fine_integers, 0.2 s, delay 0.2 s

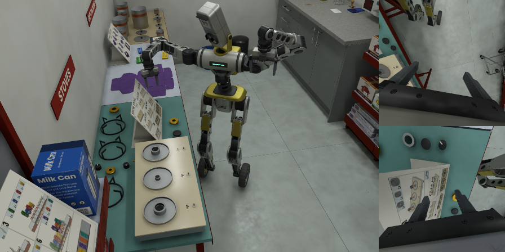R 221 -434 229, 8 8 -99, -72 69 0, 62. L 330 310 490, 0 0 -100, 0 100 0, 110. Base. Camera 1817 543 1285, -72 -33 -61, -37 93 -6
22065,-43353,22869,-11948,27883,657,6215,32963,31007,49015,-6,31414,-12,11000,0,0,0

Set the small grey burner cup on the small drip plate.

14997,-49920,24560,-13032,27152,910,6215,32991,31005,49004,-5,31413,-7,11000,20,10,4
